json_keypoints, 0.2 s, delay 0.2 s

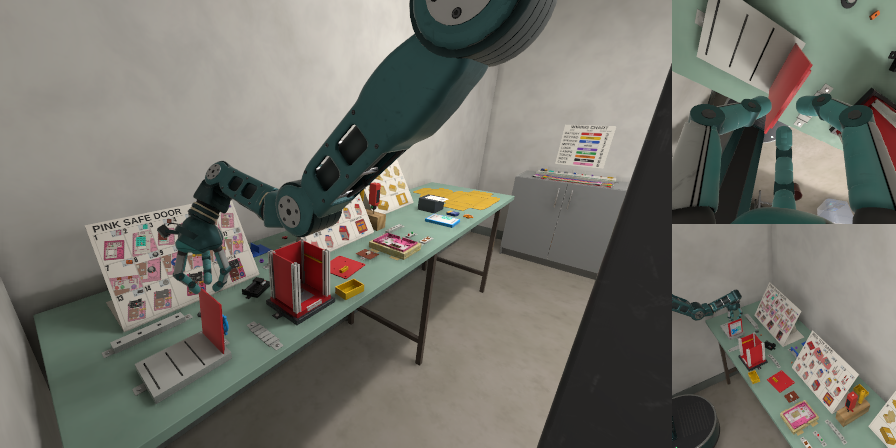R 562 160 183, -1 2 -100, 13 -99 -2, 30, tips 0 -23 152, 20 11 152, -20 12 152. Base. Camera -96 319 559, 72 -60 -35, -63 -77 1
{"arm": {"points": [562.6, 158.4, 303.0, 558.6, 185.2, 183.4, 565.3, 135.7, 182.6], "thumb": [0.0, -23.4, 152.1], "index": [19.8, 11.5, 152.4], "middle": [-20.3, 11.7, 152.4]}, "base": [0.0, 0.0, 0.000]}

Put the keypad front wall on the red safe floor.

{"arm": {"points": [561.4, 143.3, 255.8, 558.0, 172.9, 137.6, 563.6, 130.1, 134.6], "thumb": [0.0, -19.3, 152.1], "index": [15.9, 9.5, 152.4], "middle": [-16.4, 9.8, 152.4]}}
